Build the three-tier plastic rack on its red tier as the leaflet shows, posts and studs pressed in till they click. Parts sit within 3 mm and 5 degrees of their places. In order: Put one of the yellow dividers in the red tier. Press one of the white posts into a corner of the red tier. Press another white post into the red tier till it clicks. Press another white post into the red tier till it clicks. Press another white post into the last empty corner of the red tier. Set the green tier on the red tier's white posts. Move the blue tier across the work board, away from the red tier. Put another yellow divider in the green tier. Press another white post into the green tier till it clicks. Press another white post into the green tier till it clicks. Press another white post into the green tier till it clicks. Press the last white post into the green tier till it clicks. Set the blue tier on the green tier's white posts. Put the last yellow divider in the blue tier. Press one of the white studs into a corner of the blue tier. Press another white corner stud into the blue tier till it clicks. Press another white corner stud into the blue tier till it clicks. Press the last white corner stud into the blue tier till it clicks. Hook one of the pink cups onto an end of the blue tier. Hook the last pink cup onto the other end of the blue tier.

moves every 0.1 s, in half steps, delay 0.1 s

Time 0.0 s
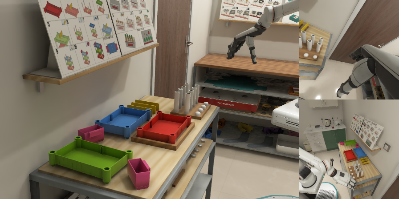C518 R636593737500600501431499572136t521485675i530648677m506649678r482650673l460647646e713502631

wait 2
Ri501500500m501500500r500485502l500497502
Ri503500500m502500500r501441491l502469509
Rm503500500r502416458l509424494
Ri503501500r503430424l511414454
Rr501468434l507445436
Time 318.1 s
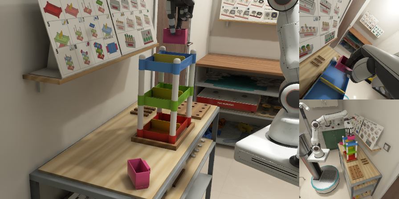C518 R530544636502600506534494594005t522552676i534579678m508579677r486560580l469560572e615503559

R533560571504512501500
R525566551504508499500
R514564529502504499500
R508550512
R505532503
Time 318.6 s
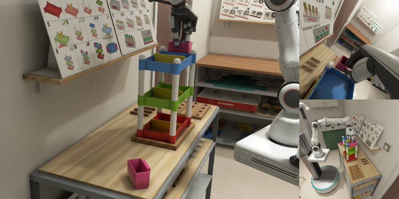C518 R536561651503600506541494591005t522552676i534579678m508579677r486560580l469560572e615504563

R504514499
hold
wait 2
R502500499
hold
Rt503532487r499502500
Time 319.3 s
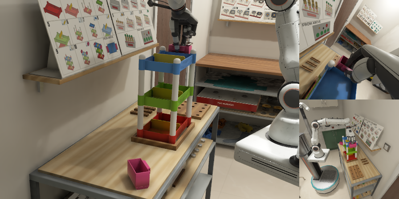C518 R536564651503600507541493591005t522552676i534579678m508579677r486560580l469560572e615504563

hold
R501498497
R499498492503500501500
R498500486504500501500
R499500490504500501500
R501502497
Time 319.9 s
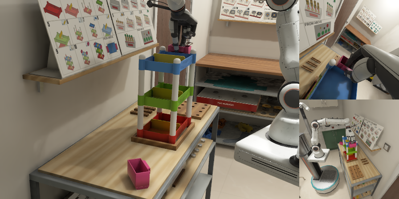C518 R535564649502600509541491591005t522552676i534578678m508579677r485561580l469560572e615504562

R504506499
R504508499
R502510499
R503512501
R504514501
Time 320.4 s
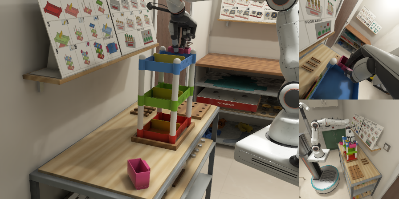C518 R535567649502600509541491591005t522552676i534578678m508579677r485561580l469560572e615503562

R504514499
R504514499
R502512499
R502506499
hold
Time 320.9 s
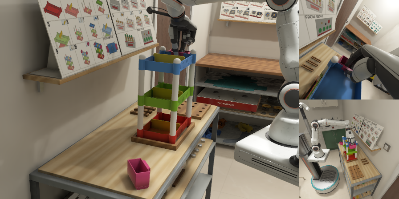C518 R535571649502600509541491591005t522552676i534578678m508579677r485561580l469560572e615503562

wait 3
Rt501517495i498491497m500492497
Rt500499500i500499500m500499500
R502498499i500501500m500501500
R502496499t500499500i500502500m500502500
R502484499t500499499m500502499
R503468501t500498500i500502500m500502500
